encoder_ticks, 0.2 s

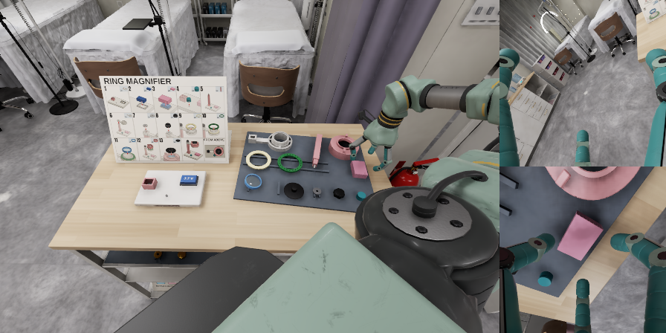R joints 67 103 -95 87 -104 75 -81, 223 -684 877, 0 0 -100, -74 -68 0, 71, tips 0 -43 147, 38 22 146, -37 22 146. L joints -39 28 81 131 -85 71 -157, 258 474 1122, 96 -27 -10, -28 -94 -19, 142, tips 0 82 147, 71 -41 147, -71 -41 147. Torso joints 392. Base. Head -40 49. Camera 81 -51 1424, 50 -42 -75, -64 -77 0
2815,3215,972,3036,864,2903,1123,71,0,-43,147,38,22,146,-37,22,146,1602,2365,2973,3540,1080,2858,258,142,0,82,147,71,-41,147,-71,-41,147,392,0,0,2048,1593,2603

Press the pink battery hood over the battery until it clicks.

2814,3206,954,3027,876,2880,1128,71,0,-43,147,38,22,146,-38,22,147,1602,2365,2973,3540,1080,2858,258,142,0,82,147,71,-41,147,-71,-41,147,392,0,0,2048,1593,2603
